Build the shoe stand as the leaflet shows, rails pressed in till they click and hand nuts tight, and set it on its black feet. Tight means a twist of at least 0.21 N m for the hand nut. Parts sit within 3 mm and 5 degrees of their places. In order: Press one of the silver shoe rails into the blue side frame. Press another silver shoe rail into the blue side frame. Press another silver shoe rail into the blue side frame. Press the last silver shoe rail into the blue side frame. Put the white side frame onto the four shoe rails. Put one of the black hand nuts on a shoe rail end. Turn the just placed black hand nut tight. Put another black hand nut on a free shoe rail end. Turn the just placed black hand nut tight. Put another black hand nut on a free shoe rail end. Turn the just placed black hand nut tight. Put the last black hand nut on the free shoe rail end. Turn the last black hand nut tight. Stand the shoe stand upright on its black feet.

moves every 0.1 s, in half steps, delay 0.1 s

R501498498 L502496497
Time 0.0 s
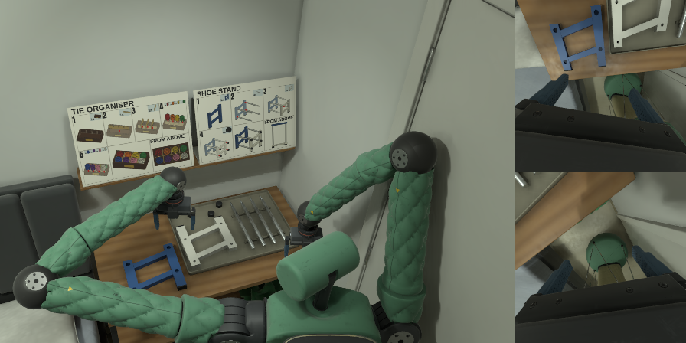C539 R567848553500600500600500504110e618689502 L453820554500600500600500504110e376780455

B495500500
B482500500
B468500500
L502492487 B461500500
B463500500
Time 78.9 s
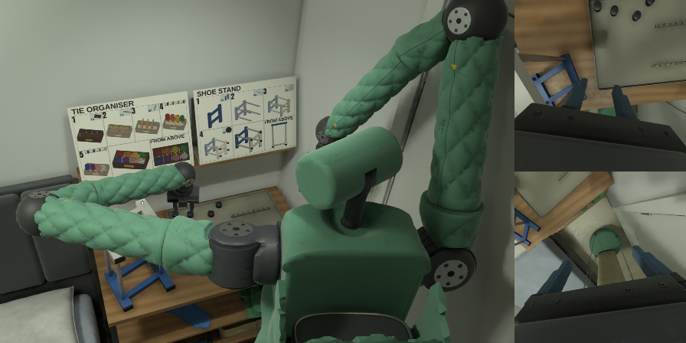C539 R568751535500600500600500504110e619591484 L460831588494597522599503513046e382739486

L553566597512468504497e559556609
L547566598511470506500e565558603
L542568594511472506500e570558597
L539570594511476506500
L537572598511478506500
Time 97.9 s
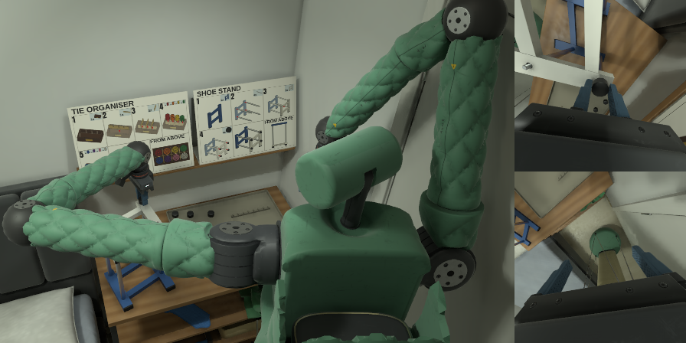C539 R568751535500600500600500504110e619591484 L419819584500600500440500580029e376734469

hold
hold
L504496498500546500500
L504496498500592500500
L504496498500608500500e503502512
L502496497500608500500
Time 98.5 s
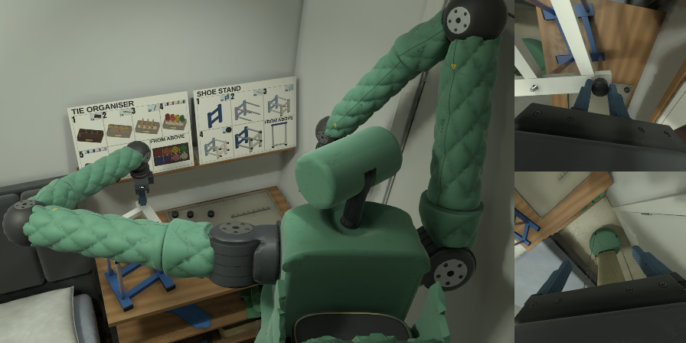C539 R568751535500600500600500504110e619591484 L419819584500600500490500600029e376734469

L502496497500606500500
L502496497500608500500
L502496497500608500500e503502512
L502496497500610500500
L504496498498608499500
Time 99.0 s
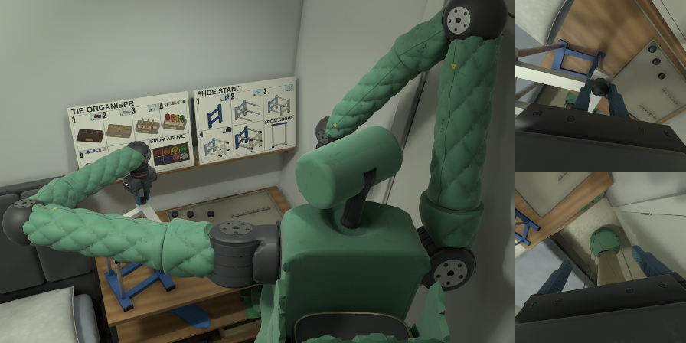C539 R568751535500600500600500504110e619591484 L419820584500600500580500560029e376733469

L502496497498608499500
L502496497500608500500e503500512
L502496497500608500500
L502496497498608499500
L502496497498608499500
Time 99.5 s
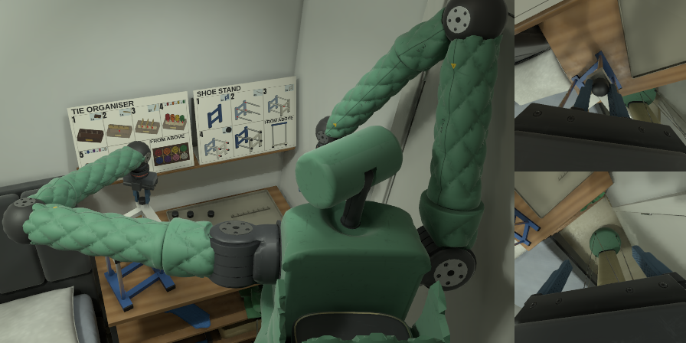C539 R568751535500600500600500504110e619591484 L419820584500600500593500462029e376733470

L502496497498608499500e504500515
L502496497498608499500
L502496497498606499500
L502496497498608499500
L502496497498610499500
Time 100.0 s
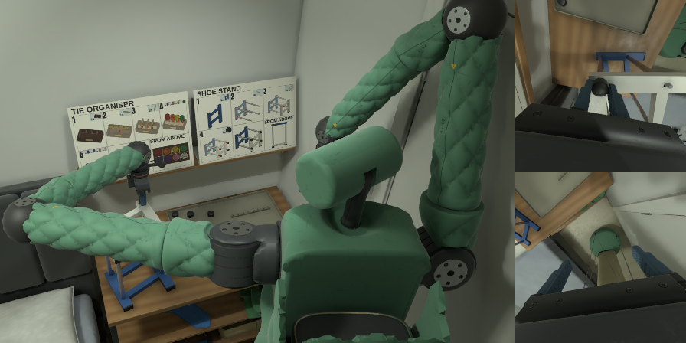C539 R568751535500600500600500504110e619591484 L419820584500600500517500401029e376733470

L502496497498610499500
L502496497498606499500e504500515
L502496497499606502500
L502496497499610502500
L501496498500610500500
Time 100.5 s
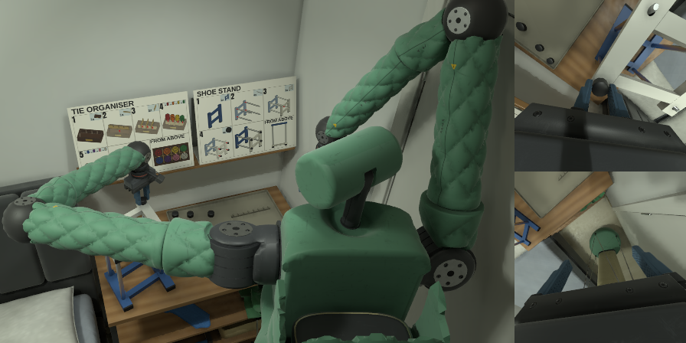C539 R568751535500600500600500504110e619591484 L419820584500600500423500436029e376732470

L501496498500606500500
L502496497500600500511e504498515
L502496497500562500500
L501496498500520500500
hold
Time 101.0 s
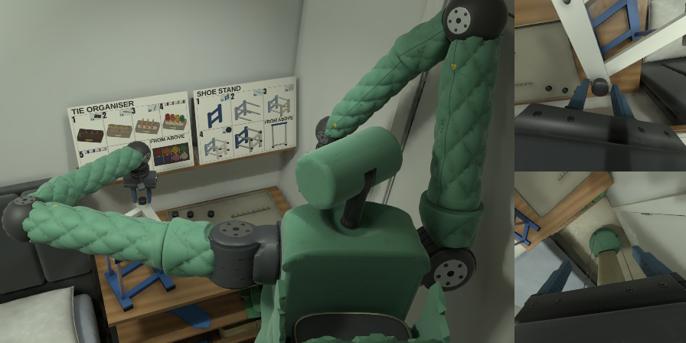C539 R568751535500600500600500504110e619591484 L419820584500600500400500499040e376731470

L504496498500492500500
L504496498499454502500
L504496498500414503500
L502496497502394501500
L502496497500392500500
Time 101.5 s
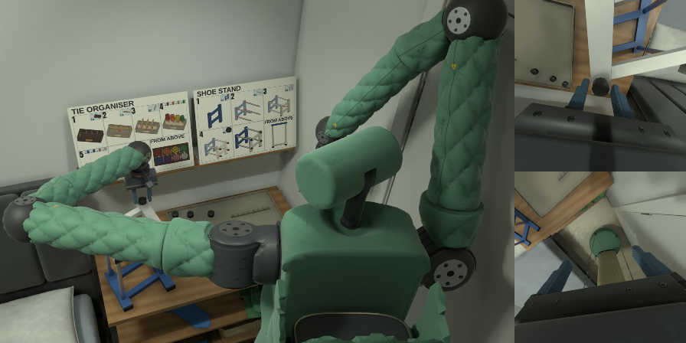C539 R568751535500600500600500504110e619591484 L419820584499600500415499447040e376732470

L502498497500392500500e503502512
L503496500500392500500
L501494498502390501500
L502498497499392502500
L502496497500394500500
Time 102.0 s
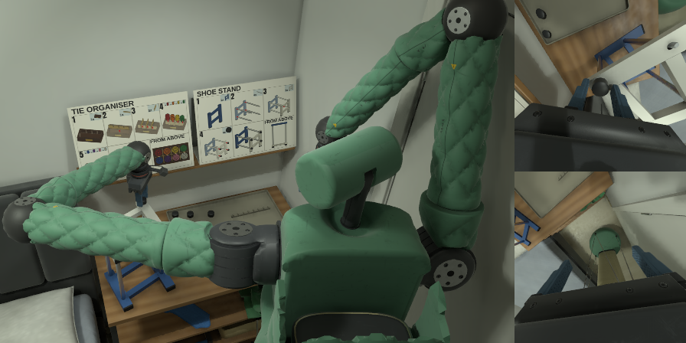C539 R568751535500600500600500504110e619591484 L419820584500600499501499400040e376733470

L504496498500392500500
L502496497500390500500e503504510
L504496498502392501500
L501496498500392503500
L502498497500392500500
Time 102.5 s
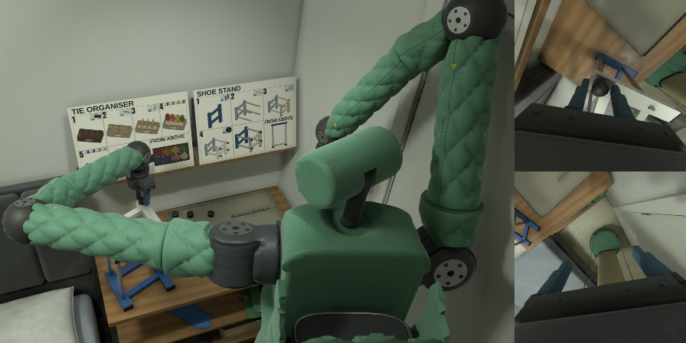C539 R568751535500600500600500504110e619591484 L419820584500600499586500449040e376733470

L503496500500390500500e503504512
L502496497500390500500
L504494498500392500500
L502496497500394500500
L501496498500392500500e503504510
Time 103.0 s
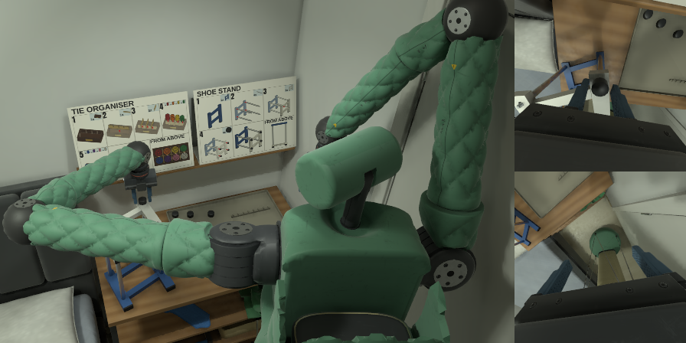C539 R568751535500600500600500504110e619591484 L419820584500600500588500547040e376734469

L501496498502392501500
L504496498502390501500
L502498497500390500500
L501496498500394500500e503502512
L502496497500394500500
